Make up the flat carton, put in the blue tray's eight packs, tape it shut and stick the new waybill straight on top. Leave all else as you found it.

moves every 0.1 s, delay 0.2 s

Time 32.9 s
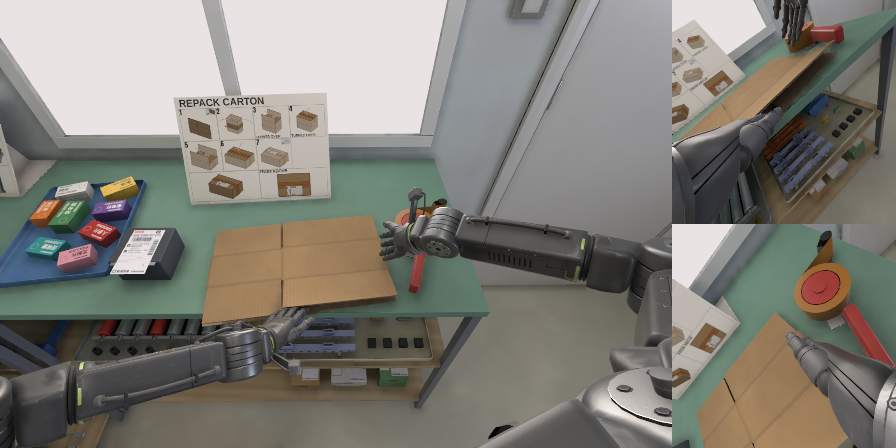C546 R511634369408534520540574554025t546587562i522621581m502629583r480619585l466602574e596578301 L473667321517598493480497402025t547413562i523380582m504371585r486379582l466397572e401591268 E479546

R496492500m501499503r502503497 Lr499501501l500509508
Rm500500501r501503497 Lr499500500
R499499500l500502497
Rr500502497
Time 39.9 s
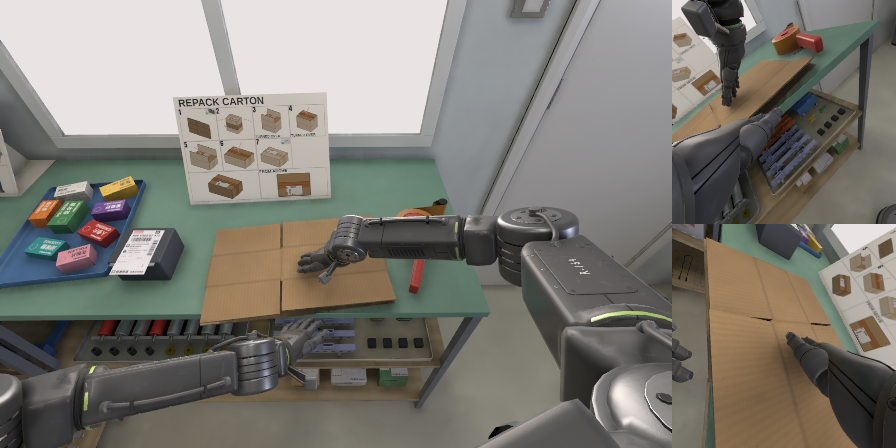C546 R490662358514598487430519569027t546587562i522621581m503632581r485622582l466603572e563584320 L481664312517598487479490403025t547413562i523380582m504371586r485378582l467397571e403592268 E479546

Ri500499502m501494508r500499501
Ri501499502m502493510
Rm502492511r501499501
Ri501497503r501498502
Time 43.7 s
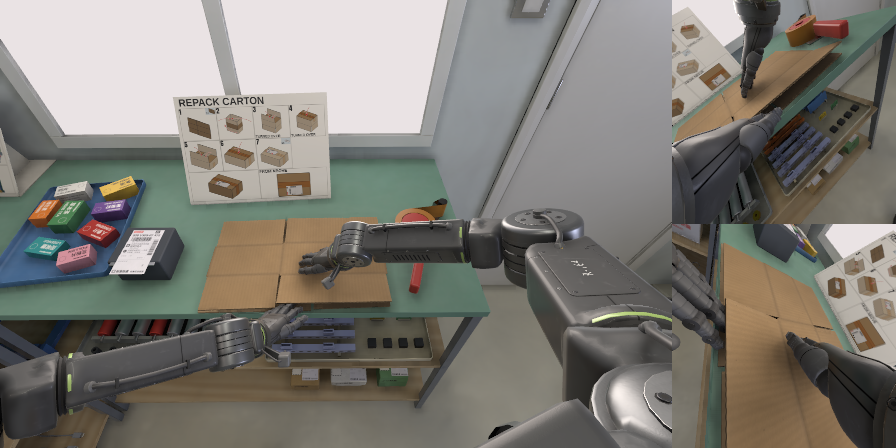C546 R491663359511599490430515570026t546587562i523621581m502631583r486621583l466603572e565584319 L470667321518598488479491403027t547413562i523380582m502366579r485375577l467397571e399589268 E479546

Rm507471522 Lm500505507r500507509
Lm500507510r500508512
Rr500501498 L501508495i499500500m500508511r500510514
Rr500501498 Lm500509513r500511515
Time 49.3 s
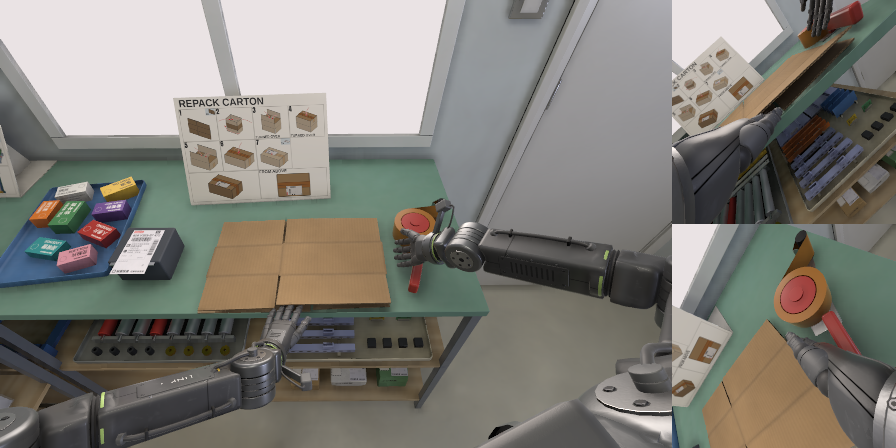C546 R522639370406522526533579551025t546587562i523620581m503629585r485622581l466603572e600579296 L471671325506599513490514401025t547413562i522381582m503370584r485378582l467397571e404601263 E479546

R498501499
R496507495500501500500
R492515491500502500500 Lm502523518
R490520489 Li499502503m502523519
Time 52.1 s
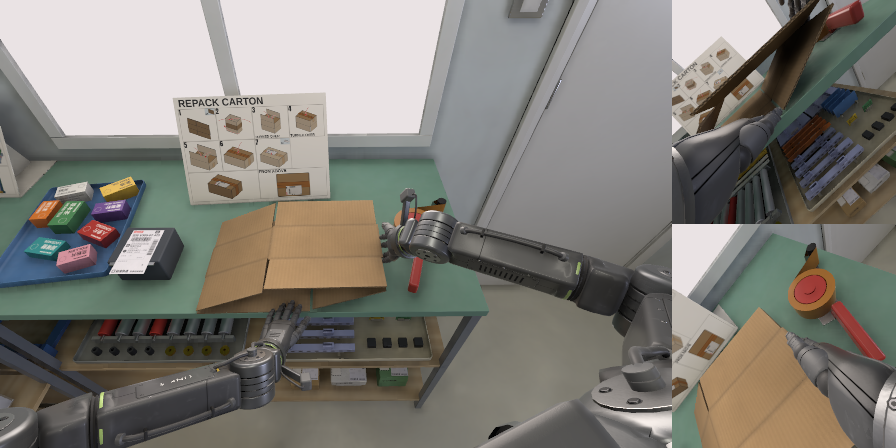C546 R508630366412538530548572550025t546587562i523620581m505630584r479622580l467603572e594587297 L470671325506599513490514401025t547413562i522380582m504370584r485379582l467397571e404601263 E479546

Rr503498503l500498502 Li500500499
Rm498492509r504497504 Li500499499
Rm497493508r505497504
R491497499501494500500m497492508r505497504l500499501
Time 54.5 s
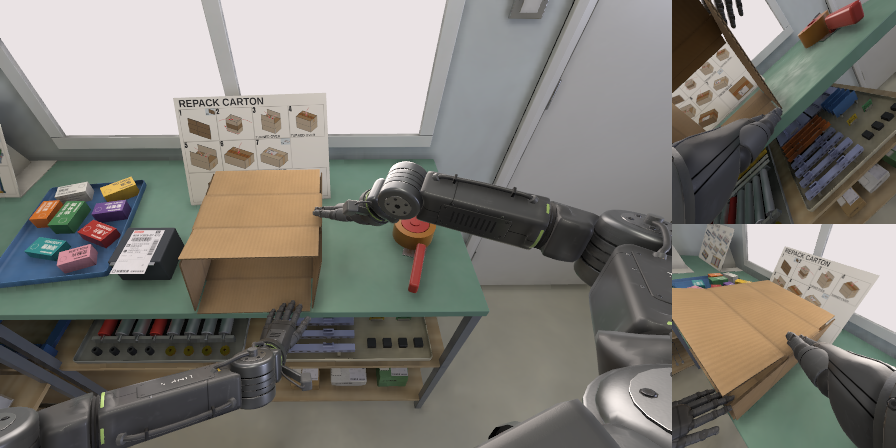C546 R494623356467590471459514590027t546587562i526625575m503628586r485622582l466603571e585578312 L471671325506599513490514401026t547413562i522379581m504370584r485378582l467397571e405601263 E479546

R491508510511468486500m506501498
R490508512511468486500i493491511m507500499
R489508513510467486500i492490513m507501498e473496516 Lm501528521
R487509515509468486500i492489514m507502497e469496517
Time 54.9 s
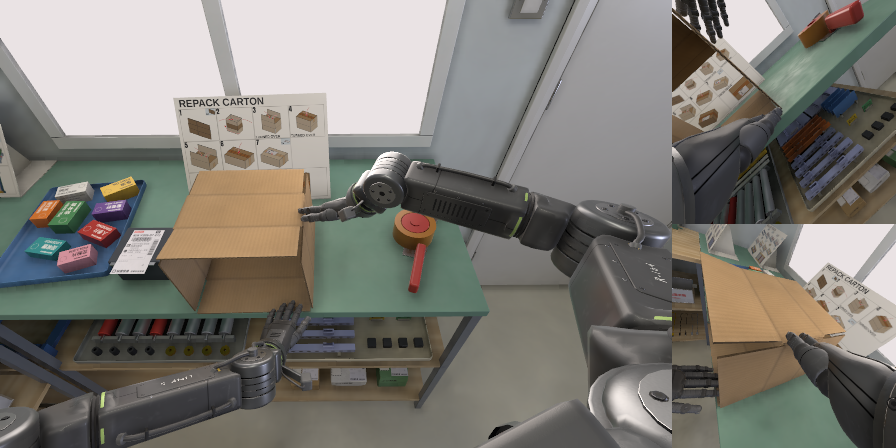C546 R492624359489597477433509573028t546587562i526627572m503629586r485622582l466603571e580578316 L471671325506599513490514401026t547413562i522379581m504370584r485378582l467397571e405601263 E479546

R484510516508469487500i493486516e465496517
R476511515508473489500i499494506m499500500
R466515512506478492500i503502498
R461519507505485494500i504505495m498499502 Lr499509509
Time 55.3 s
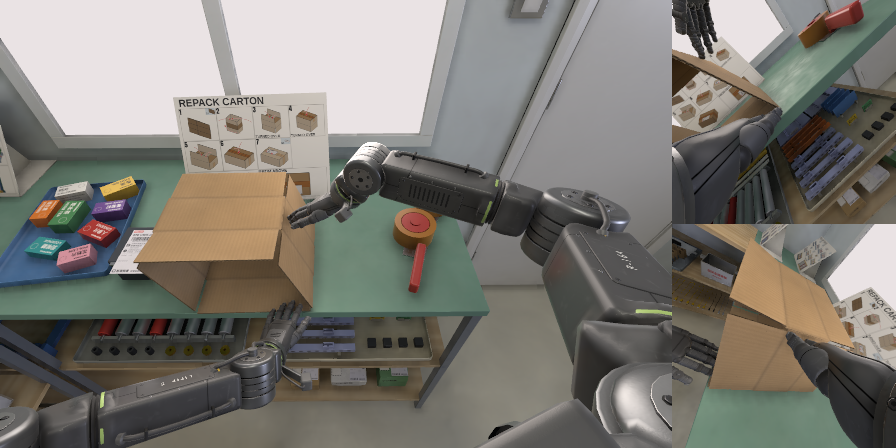C546 R489627364508599487413514548023t546587562i518615586m508631583r485622582l466603571e571577321 L471671325506599514490514401026t547413562i522379581m504370584r485378582l467397571e405601263 E479546

R462521504i503505496m497498502
R470518502502496498500m497498502
R480514500i501501499m497499501
R489509500
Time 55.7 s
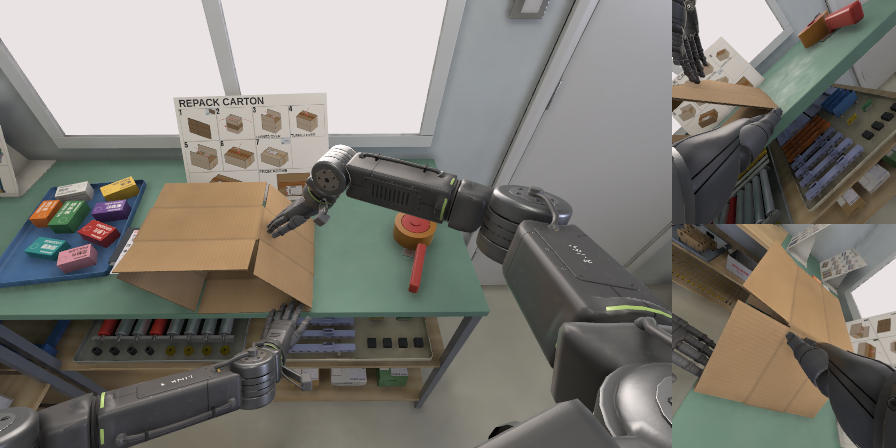C546 R478632367516598494407518533025t546587562i522621582m505629586r485622582l466603571e557578325 L471671325506599514490514402026t547413562i522379581m504370584r485378582l467397571e405601263 E479546

Rm499500501
Ri500499500m499501499
Ri500499500 Lr499510509
Ri500502497m500502498
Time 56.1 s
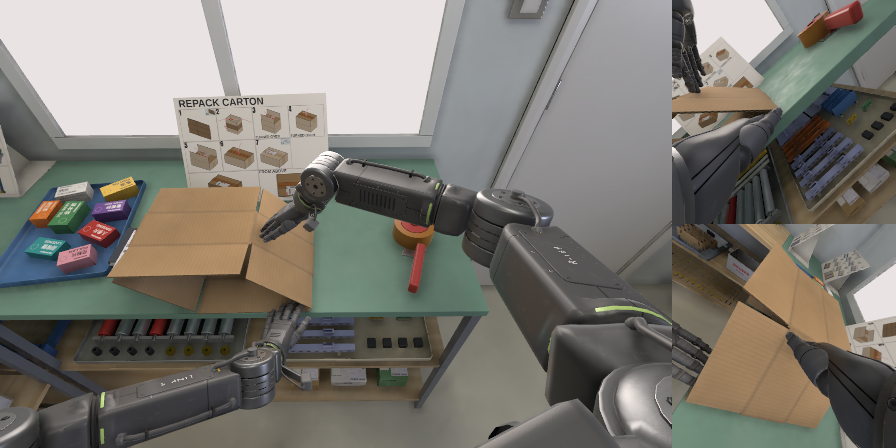C546 R474635367516599495407517533023t546587562i522619584m503628587r485622582l466603571e552580325 L471671325506599513490514401026t547413562i522379581m503370584r485378582l467397571e404601263 E479546

R498502501499500499500m500502498
Rm500502497
Rm500502497
Rm500503496 Lr500510509
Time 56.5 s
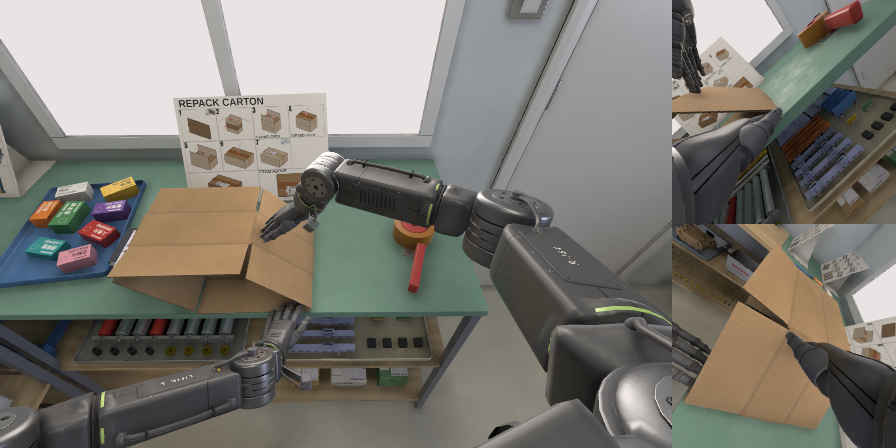C546 R474635367515599495407516533022t546587562i522618585m503627588r485622582l466603571e552580325 L471671325506599513490514401026t547413562i522379581m503370584r485379582l467397571e404601263 E479546

Rm501503495 Lm502527521
hold
Rm501504494 Lr500509509
Rm501504494 Li500499499
Rm501504493
Rm501504492 Lr500510510
Rm501505491 Lm502528522
Rm501505491
Rm501506490
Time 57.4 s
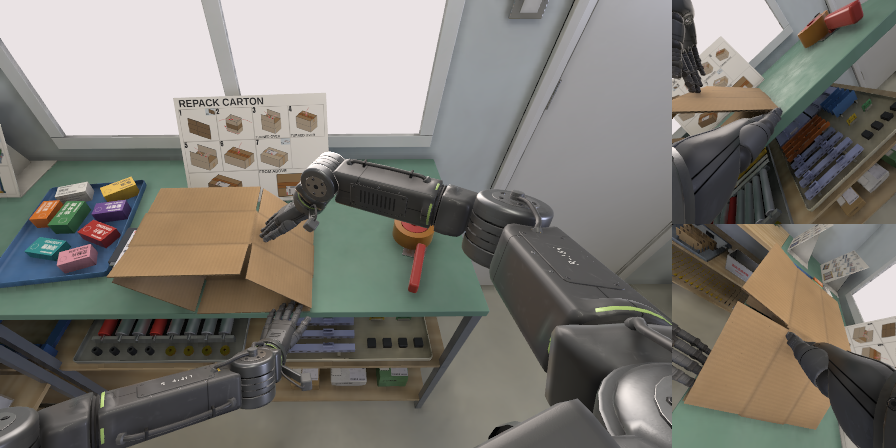C546 R474635367515599495407516533023t546587562i522618585m503627588r485622582l466603571e552580325 L471672325506599513490514401026t547413562i522378580m503370584r485378581l467397571e404601263 E479546

Rm501506492
Ri500499500m501506493 Lm502529522
Ri501502497 Lr500510511
Rm501505495
hold
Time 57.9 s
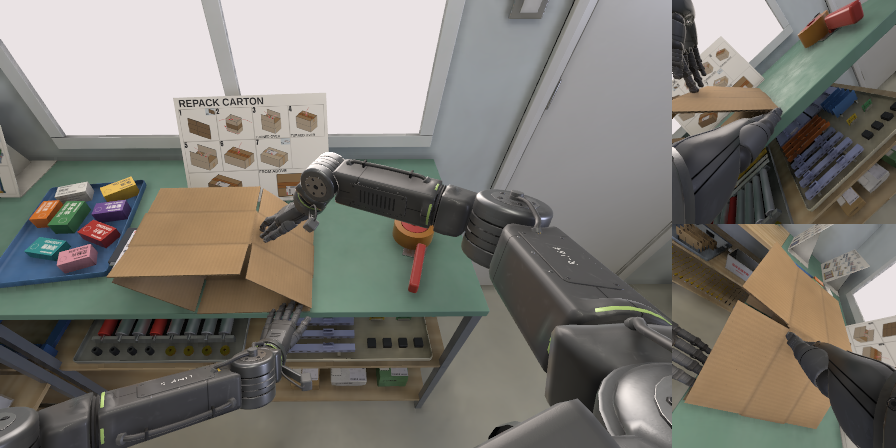C546 R474635367516599495407517533023t546587562i522617586m503628583r485622582l466603571e552580325 L471672325506599513490514401026t547413562i522378580m503370584r485378581l467397571e404601263 E479546

Ri500503496m502505496 Lm503529522r501514513
Lr500511510
Lr501514512
Rm502505495 Lm502529521r500512511
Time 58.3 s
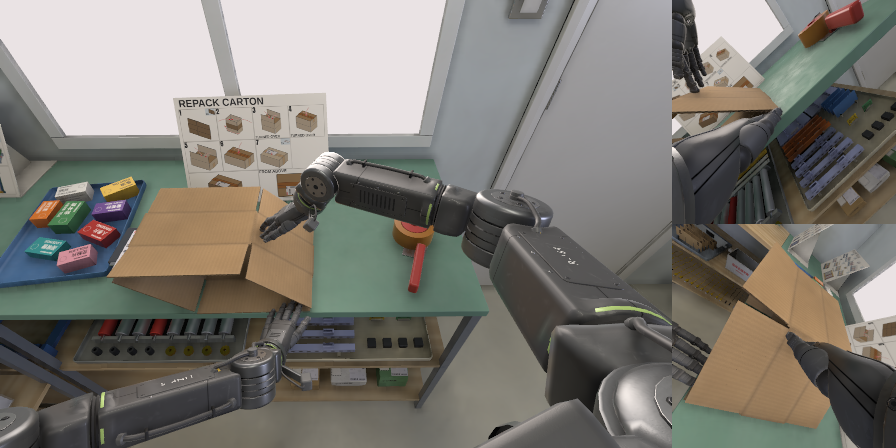C546 R474635367516599495407516533023t546587562i522618585m503628584r485622582l466603571e552580325 L471671325506599513490514401026t547413562i522378580m504370584r485378582l467397571e404601263 E479546

Rm502505494 Lr500510509
hold
Rm501504495
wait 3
Rm501504496
hold
Ri500499500m501504495
Ri500502497m502505494 Lr500509509
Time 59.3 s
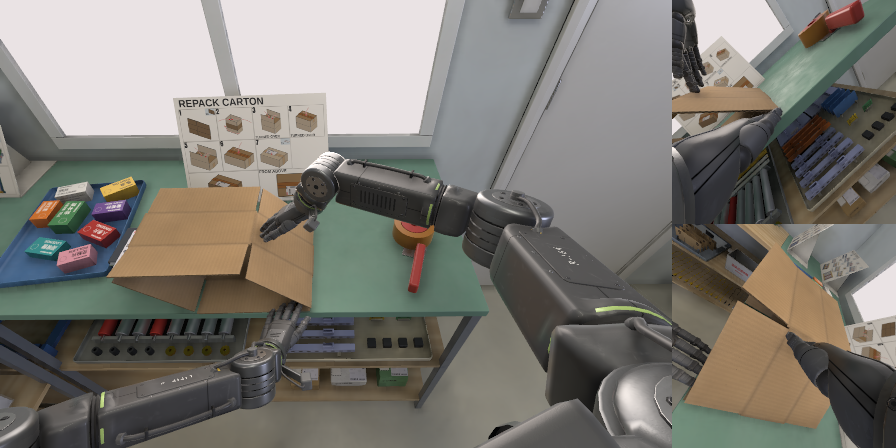C546 R474635367515599495407516533023t546587562i522618584m504629586r485622582l466603571e552580325 L470671325506599513490514401026t547413562i522378580m504370584r485379582l467397571e404601263 E479546

hold
hold
Rm502506492
Rm502505493
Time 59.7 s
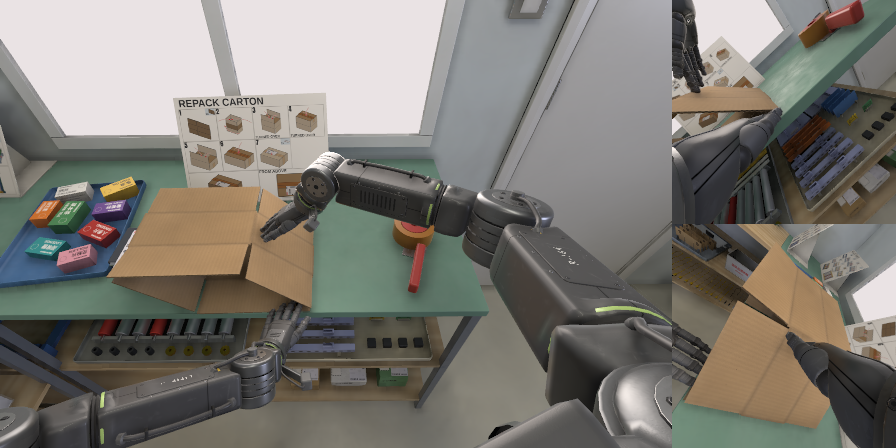C546 R474635367515599495407516533023t546587562i522617585m504629586r485622582l466603571e552580325 L470671325506599513490514401026t547413562i522378580m504370584r485378582l467397571e404601263 E479546

hold
hold
Rm501504494
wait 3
Rm502505494
hold
hold
R499500500
R506495500i500499500m501504495
R516489500499501499500i500502497m501503496
R532481498498505501500m501501500
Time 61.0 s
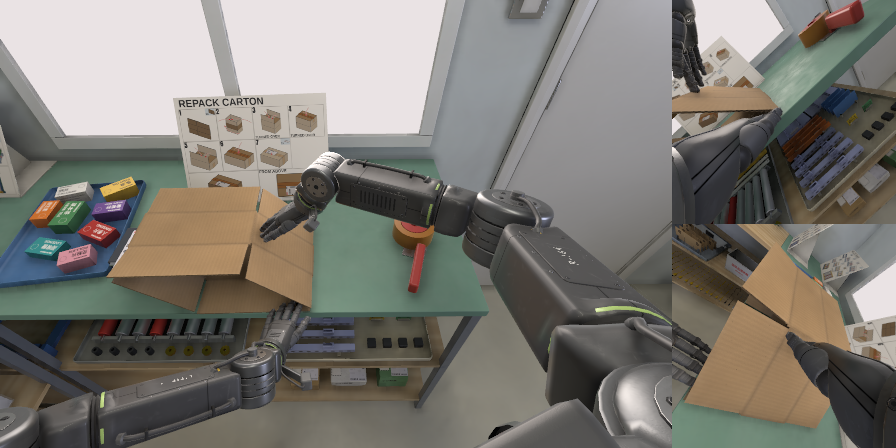C546 R474635367516599495407516533024t546587562i522618584m504630584r485622582l466603571e552580325 L471671325506599513490514401026t547413562i522378580m504370584r485378582l467397571e404601263 E479546

R544476495497511503500i501504495m499497504
R545478490494518506500 Lm500529521r498510510
R539483487492525508500m499497504
R528489485489529510500 Lm500529521
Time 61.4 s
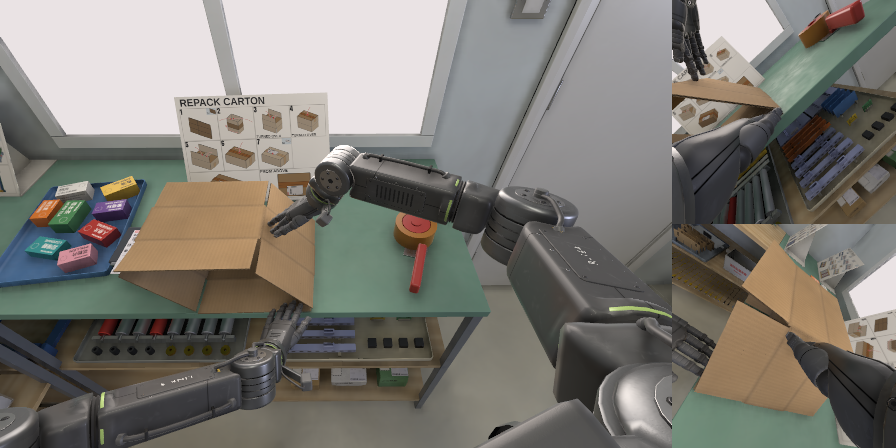C546 R482630366514599493408516537025t546587562i522618585m505632582r485622582l466603571e561578324 L471671324507599513490514401026t547413562i522378580m505370584r487378582l467397571e405601263 E479546

R519493485488531511500e535497485 Lr499510509
R514496486487531512500i500499500 Lr499510509
R514496487487531512500i500502497 Lm501528521
R516496488487531513500
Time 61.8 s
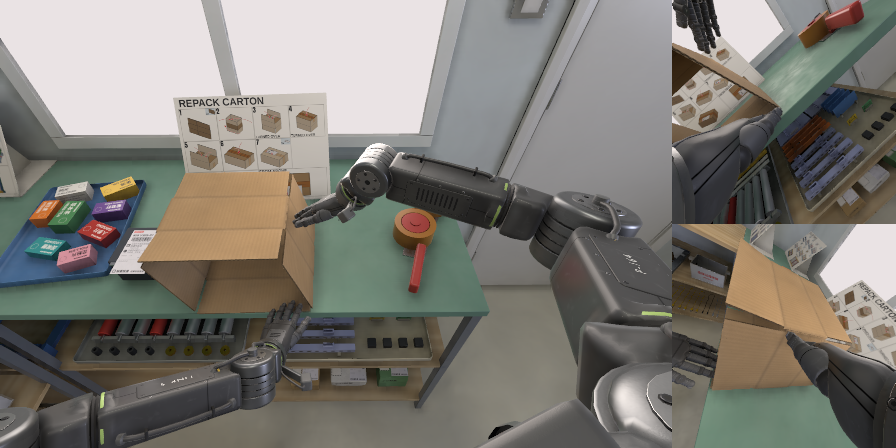C546 R492625361501598482421512560024t546587562i522618584m504629586r485622582l466603571e575577319 L471671325506599513490514401026t547413562i522378580m504370584r485378582l467397571e405601263 E479546

R519494490487531513500
R522494491487531513500
R522494493488530511500
R516495495491522508500
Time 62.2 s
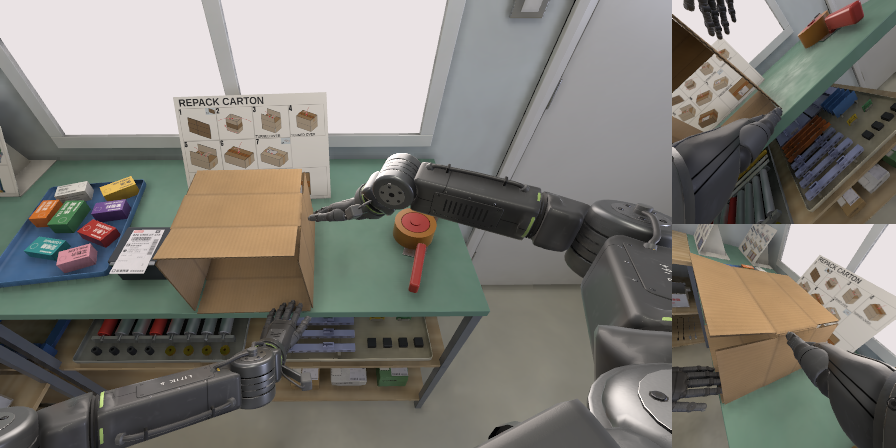C546 R496623357479594472444512582023t546587562i522618585m504629586r485622582l466603571e584576313 L471671325506599514490514402026t547413562i522378580m504370584r485379582l467397571e405600263 E479546

Lm501527521
hold
R500500500 Lr499510510
hold
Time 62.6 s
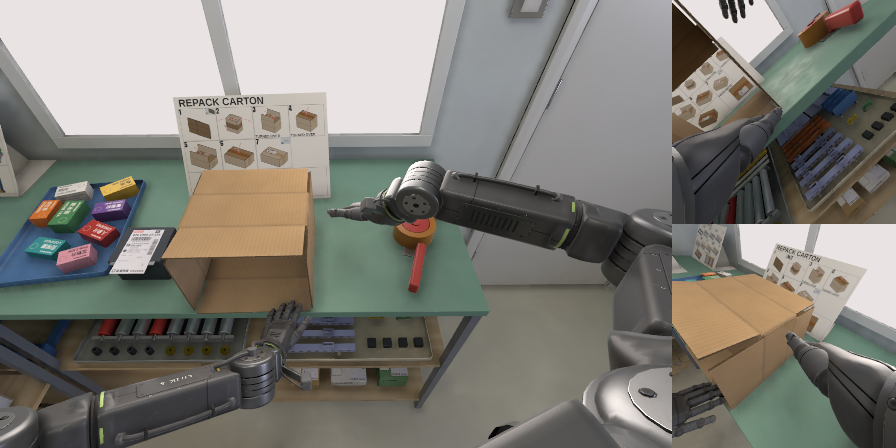C546 R501621355462588471466516593024t546587562i522618585m504629586r485622582l466603571e591574308 L471671325506599513490514401026t547413562i522378580m503370584r485379582l467397571e404600263 E479546

Lr499510510
Ri500499500
Ri500502497
R500502502
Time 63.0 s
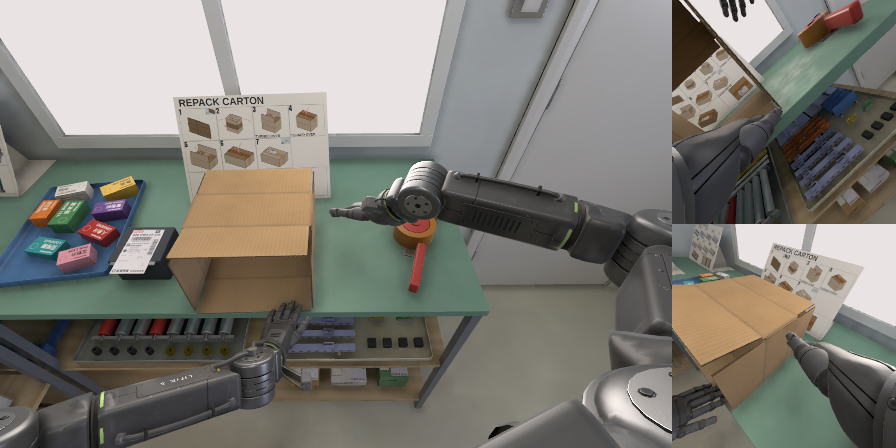C546 R502621355461587470467517593024t546587562i522618585m504629586r485622582l466603571e591574308 L471671325506599513490514401026t547413562i522378580m503370584r485378581l467397571e405601263 E479546

hold
hold
R499501501
hold
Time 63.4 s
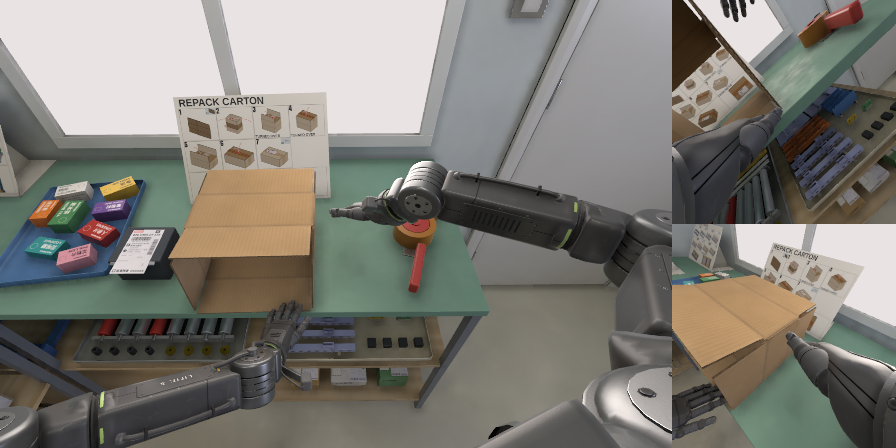C546 R502622355461587470467517593023t546587562i522618585m504629586r485622582l466603571e591574308 L471671325506599513490514401026t547413562i522378580m503370584r485378581l467397571e405601263 E479546

Lr500511510
Lm501528522
L499511496
L497505497490501499500
L496499498490502499500r500511510e497486510
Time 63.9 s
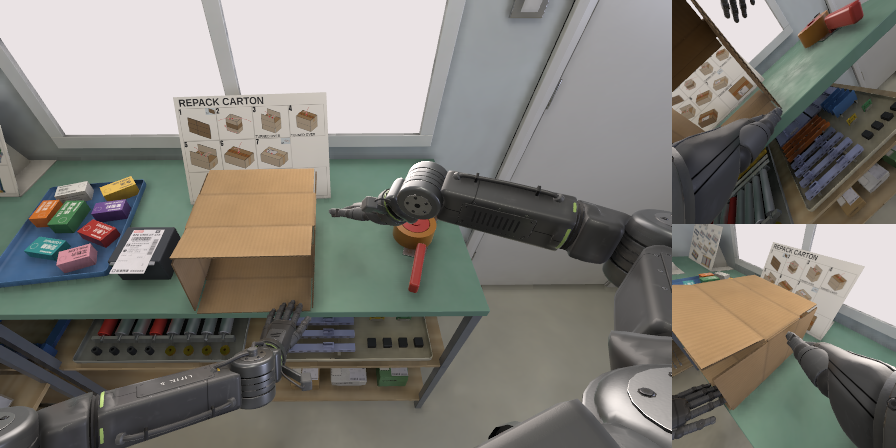C546 R502622355461587470467517593023t546587562i522618585m504629586r485622582l466603571e591575308 L471671325506599513490514401026t547413562i522378580m504370584r485378582l467397571e405600263 E479546

L495494499491503500500m501528521r499511510e494483511
L494491498491503500500e492481510
L492488494491504499500m500526517e488480507
L488485487490506497500r499504504e481476503
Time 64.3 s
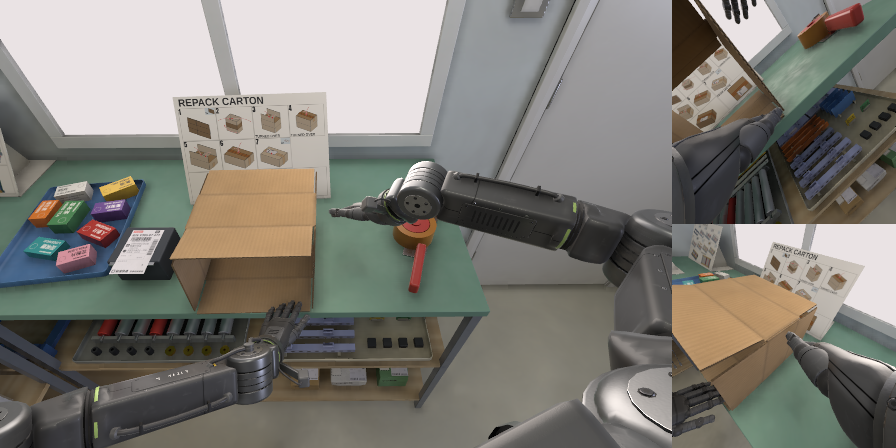C546 R502622355461587470467517593024t546587562i522618585m504629586r485622582l466603571e591574308 L470669325507599511488512401024t547413562i522378580m504374589r486383586l467397571e403598263 E479546

L484483479488509495500r500499500
Ri500499500 L480482472486512493500m499513507r501493495
Ri500502497 L478480468484514492500m498506503r501492493
L481482470486512493500m498500500
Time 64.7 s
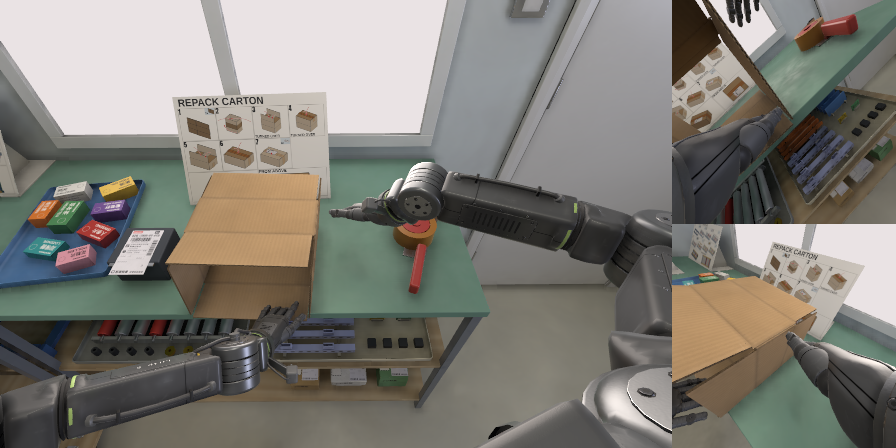C547 R502622354461587470467517593024t546587562i522618584m504629586r485622582l466603571e591574307 L467665322509600503483505402017t547413562i522378580m505389601r485389592l467397571e398592264 E479546

L487487479490508495500m499488493r500497496
Lm500481488r500496496
Lm500482487
Lm500489490
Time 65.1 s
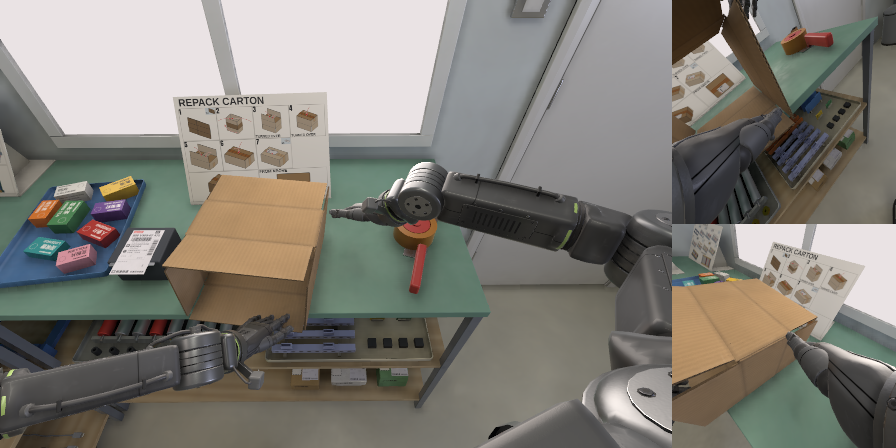C547 R502622354461587470467517593023t546587562i522618585m504629586r485622582l466603571e592574307 L462659313515598488470493405015t547413562i522378580m503393603r486383587l467397571e389582261 E479546

Lm500495495r500498497
Lm500495495
hold
hold
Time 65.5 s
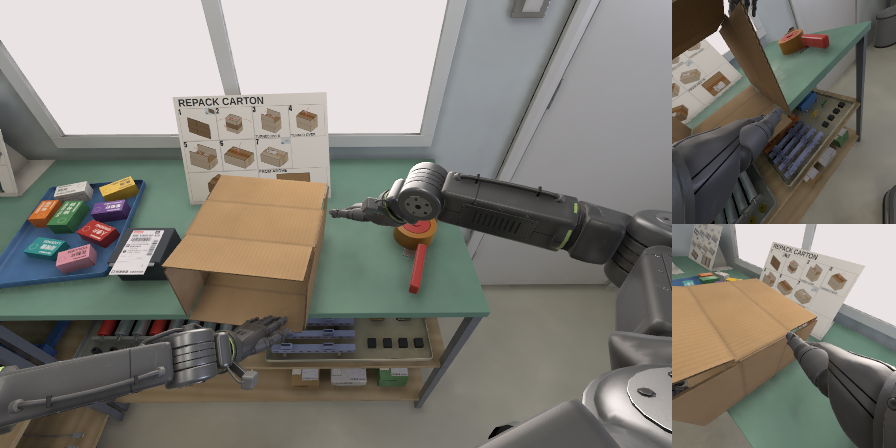C547 R502622354461587470467517593023t546587562i522618585m504629586r485622582l466603571e592574307 L461659312516598485469491405024t547413562i522378580m503375589r486379584l467397571e388580261 E479546

L500500498m500499498
Lm500499498
hold
Lm500499498
Ri500499500 Lm500499499
